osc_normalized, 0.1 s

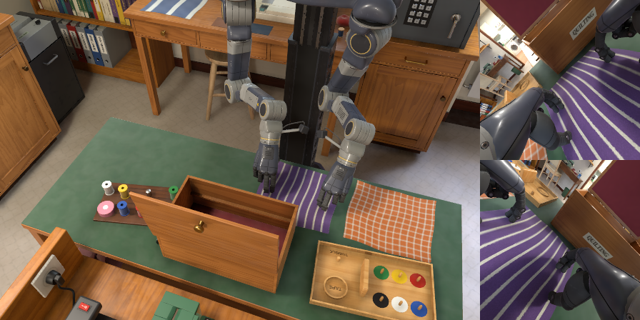R 416 46 17, 2 0 -100, 97 25 2, 46, tips 15 16 125, 24 78 126, 6 77 125, -10 40 66, -21 39 59. L 407 236 16, 1 0 -100, -99 15 -1, 46, tips 15 -16 125, 24 -77 125, 6 -77 125, -10 -41 66, -21 -39 60. Base. Camera 1195 304 1040, -60 -28 -75, -41 91 -2

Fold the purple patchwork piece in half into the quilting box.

[-0.001, 0.000, -0.005, 0.000, 0.000, 0.000, 0.04, 0.000, 0.000, 0.000, 0.000, 0.000, 0.000, 0.000, 0.000, 0.000, 0.000, 0.000, 0.000, 0.000, 0.000, 0.000, 0.000, 0.002, -0.009, 0.000, 0.000, 0.000, 0.04, 0.000, 0.000, 0.000, 0.000, 0.000, 0.000, 0.000, 0.000, 0.000, 0.000, 0.000, 0.000, 0.000, 0.000, 0.000, 0.000, 0.000, 0.000]
